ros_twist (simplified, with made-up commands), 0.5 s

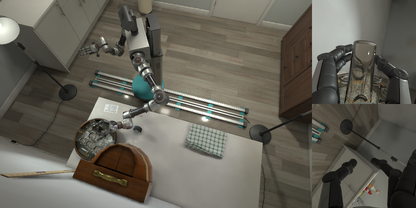R 539 -120 902, 79 -12 -60, 59 41 69, 32, tips 0 -26 145, 23 103 129, 0 24 146, -23 101 131. L 484 726 1014, 95 4 32, 2 -100 7, 45, tips 0 31 144, 23 -31 147, 0 -32 147, -23 -78 145. Base. Camera 98 1175 2272, -6 -40 -92, -97 22 -3

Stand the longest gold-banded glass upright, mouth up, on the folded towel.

right_twist: {linear: {x: 0.000, y: 0.000, z: 0.000}, angular: {x: 0.00, y: 0.00, z: 0.00}}
right_gripper: {position: 0.032}
right_thumb: {thumb_x: 0.000, thumb_y: 0.000, thumb_z: 0.000}
right_index: {index_x: 0.000, index_y: 0.000, index_z: 0.000}
right_middle: {middle_x: 0.000, middle_y: 0.000, middle_z: 0.000}
right_ring: {ring_x: 0.000, ring_y: 0.000, ring_z: 0.000}
left_twist: {linear: {x: 0.030, y: -0.071, z: 0.083}, angular: {x: 0.12, y: 0.02, z: 0.02}}
left_gripper: {position: 0.031}
left_thumb: {thumb_x: 0.000, thumb_y: 0.000, thumb_z: 0.000}
left_index: {index_x: 0.000, index_y: 0.000, index_z: 0.000}
left_middle: {middle_x: 0.000, middle_y: 0.000, middle_z: 0.000}
left_ring: {ring_x: 0.000, ring_y: 0.000, ring_z: 0.000}
cmd_vel: {linear: {x: 0.000, y: 0.000}, angular: {z: 0.000}}
